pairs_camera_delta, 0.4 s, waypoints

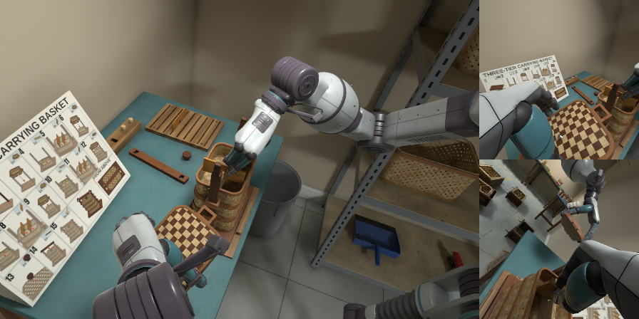R -15 19 804, -47 59 65, -44 48 -76, 0, tips 21 49 153, 25 68 155, 9 55 79. L -128 161 589, 18 37 91, 74 57 -37, 119, tips 23 21 149, 30 -123 154, 7 -117 155. Base. Camera 795, 15 -71 -69

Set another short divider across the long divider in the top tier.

R: position x=-1 y=+9 z=+9 rotation rx=-0.6 ry=-0.3 rz=+0.8 thumb thumb_x=+2 thumb_y=+7 thumb_z=-2 index index_x=+2 index_y=-9 index_z=-3 middle middle_x=+0 middle_y=+0 middle_z=+0 | L: position x=+0 y=+0 z=+0 grip=-13 thumb thumb_x=-1 thumb_y=-4 thumb_z=+1 index index_x=+0 index_y=+0 index_z=+0 middle middle_x=+0 middle_y=+10 middle_z=+0 | base forward=+0 left=+0 turn_left=+0.0
